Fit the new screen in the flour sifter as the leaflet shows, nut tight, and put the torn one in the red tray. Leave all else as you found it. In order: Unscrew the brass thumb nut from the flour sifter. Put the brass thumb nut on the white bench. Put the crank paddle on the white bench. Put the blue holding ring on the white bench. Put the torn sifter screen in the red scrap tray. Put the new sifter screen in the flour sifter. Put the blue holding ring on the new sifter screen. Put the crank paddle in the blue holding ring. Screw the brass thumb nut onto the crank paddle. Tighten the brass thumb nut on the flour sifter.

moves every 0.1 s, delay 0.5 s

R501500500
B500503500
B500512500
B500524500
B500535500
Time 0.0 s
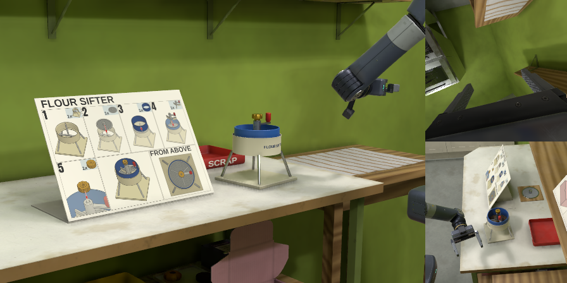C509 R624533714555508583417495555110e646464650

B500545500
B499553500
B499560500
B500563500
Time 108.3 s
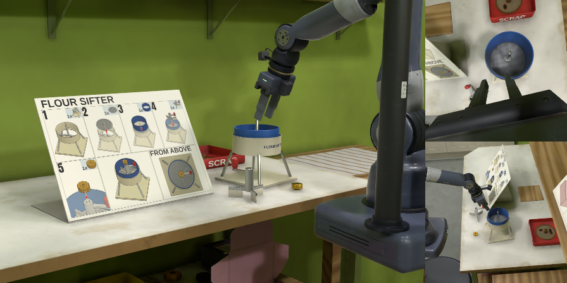C509 R535553672471592525564500577038e609458607

R495528485499492500500
R498522494499495500500
R500512498
R501504499500499500500
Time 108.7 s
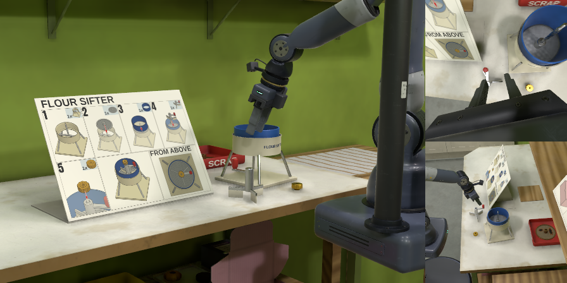C509 R528559650468593519550499586038e610458605

hold
hold
hold
hold
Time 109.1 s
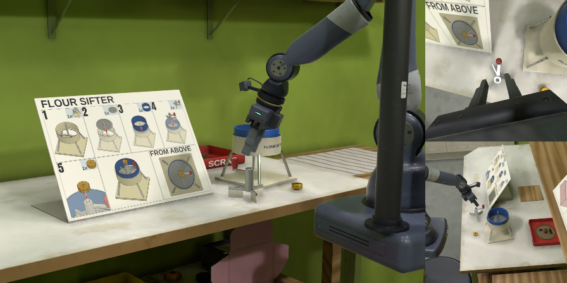C509 R525571642466593515540500592038e603458608

R500499501
R500500502
R501500501
hold
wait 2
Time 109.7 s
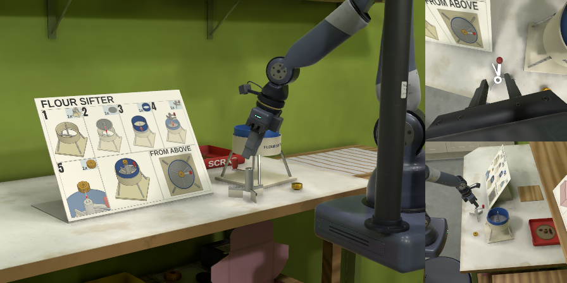C509 R525572641466593515539500592038e602458609

R501507500
R502516500
R501522500
R501523500
R501520500
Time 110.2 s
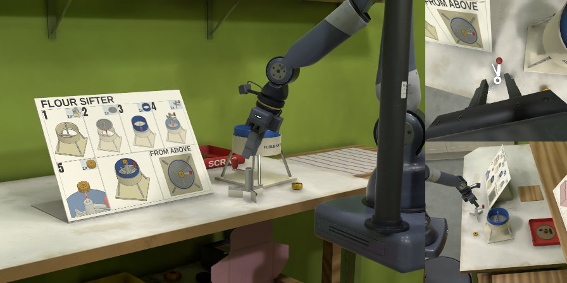C509 R525572642466593515539500592038e602458609

R501514500
R501507500
hold
hold
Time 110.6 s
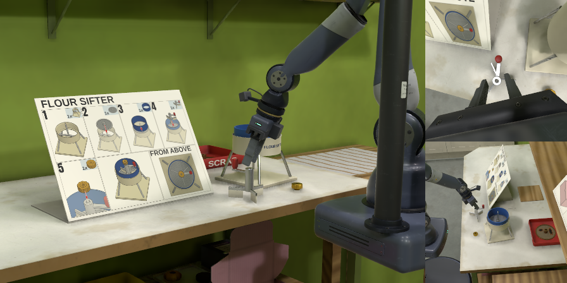C509 R525578641466593515539500592038e597459611

R501500500499500500462
hold
R501499500500500500500
R501499500
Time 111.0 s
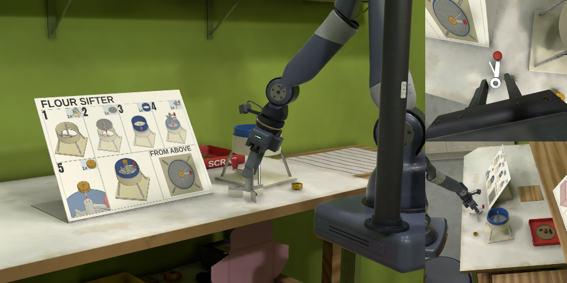C509 R526584641466593515539500592038e591461613

hold
hold
hold
hold
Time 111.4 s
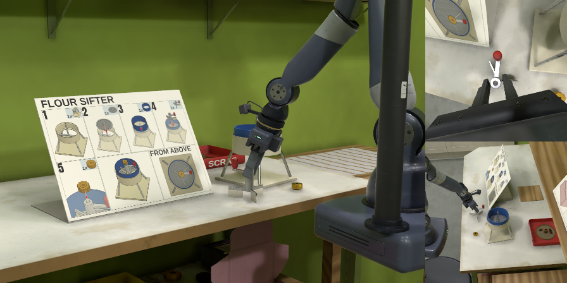C509 R526584641466593514539500592025e591461613

R500490500
R501481501
R501478501500504501500
R501478501500508500500
R501473503501512500500
R502467505501515500500
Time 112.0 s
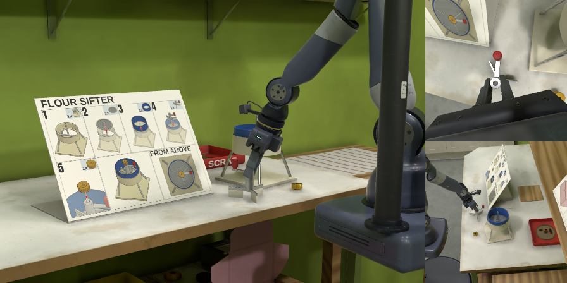C509 R526584641467593514539500592020e592460613

R503465508500518501500
R503465510500519501500
R503467513500519500500
R503468516500519500500
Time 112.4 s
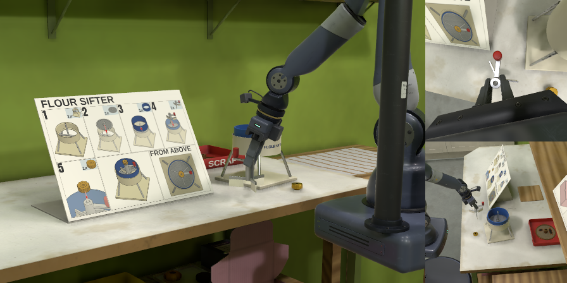C509 R526576641468593516544500590020e598459610

R504471519500519500500
R504472521501518500500
R504474523501518500500
R505476526500519500500
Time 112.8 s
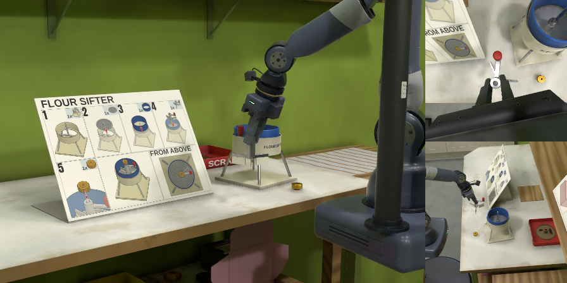C509 R526562644472593524566500575020e608458606

R505477529500519500500
R505478532501519500500
R506481534501519500500
R506482535500519500500
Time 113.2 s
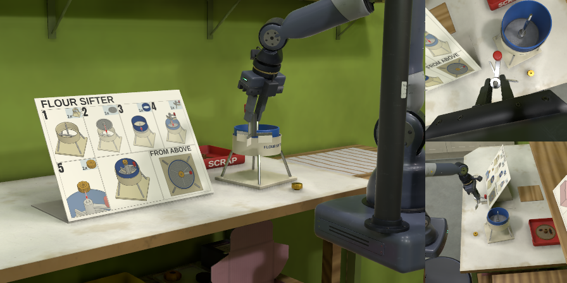C509 R528549652480593530584500554020e611458605

R506482535500519501500
R506482536501519501500
R506485533501518500500
R506489531501519500500
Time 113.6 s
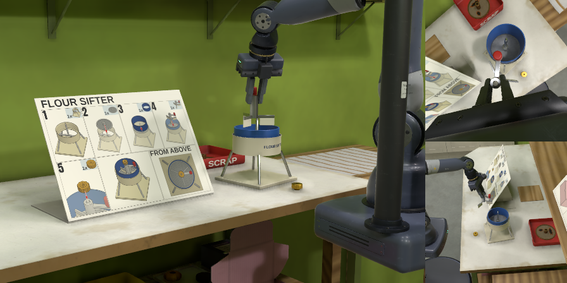C509 R529539665490593535596500528020e607458607

R505499525501519500500
R504508518500518500500
R503515510500516500500
R503519505501513500500
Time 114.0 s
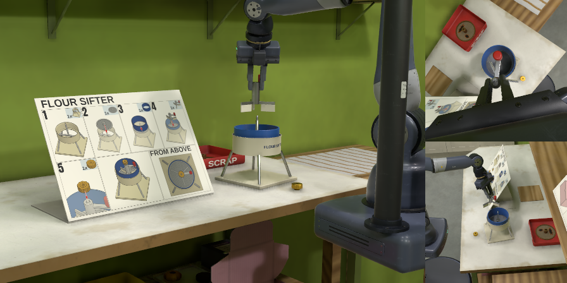C509 R532531682501593536600500496020e599459614

R502520502501508500500
R501518500
R501510500
hold
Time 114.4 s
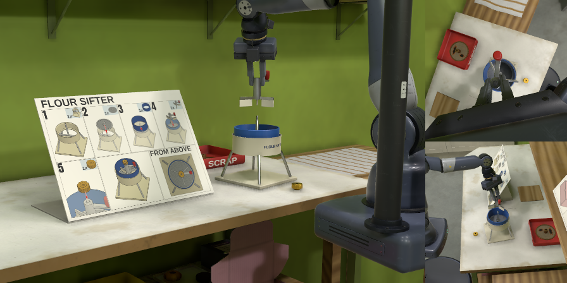C509 R533532692511593534595500468020e592461620

hold
hold
hold
hold
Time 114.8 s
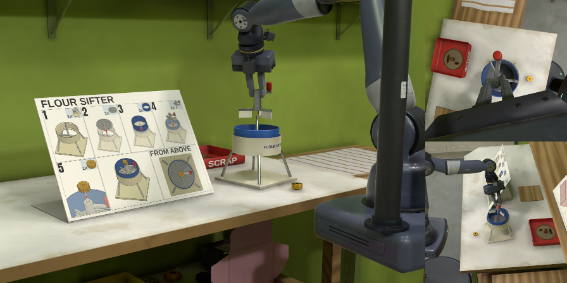C509 R534540693515593534591500459020e590462622

R501500499
R501502499
R501503500
R501504500
R501504500
R501504499
R501504500
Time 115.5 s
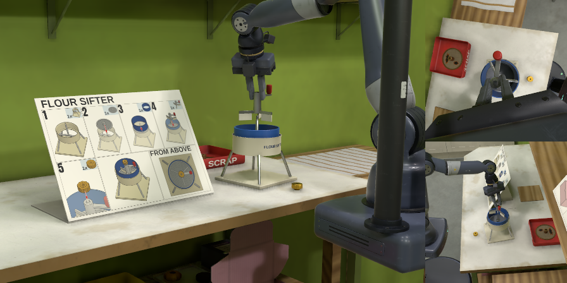C509 R534541693515593533591500459020e590462622

R501504500
R501504500
R501504500
R501504500
